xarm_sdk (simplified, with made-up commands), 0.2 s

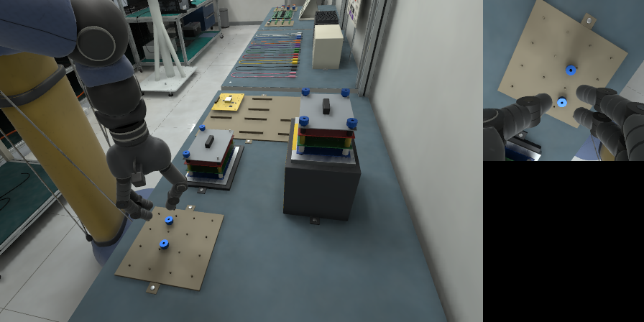R 397 -622 118, -1 1 -100, -99 -14 1, 27, tips 0 -25 177, 15 24 178, -15 24 178. Base. Camera 569 -1029 538, 3 78 -62, 99 -10 -7
arm.set_servo_cartesian([397.3, -622.2, 118.4, 179.4, 0.9, -82.2])
arm.set_gripper_position(152)
arm.move_thumb(0.0, -25.4, 176.8)
arm.move_index(15.2, 24.4, 178.1)
arm.move_middle(-15.2, 24.0, 177.9)
base.move(0.0, 0.0, 0.0)

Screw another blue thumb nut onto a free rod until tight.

arm.set_servo_cartesian([391.5, -643.7, 85.6, 179.4, 0.5, -76.2])
arm.move_thumb(0.0, -25.2, 176.3)
arm.move_index(15.2, 24.5, 178.0)
arm.move_middle(-15.2, 24.4, 177.9)
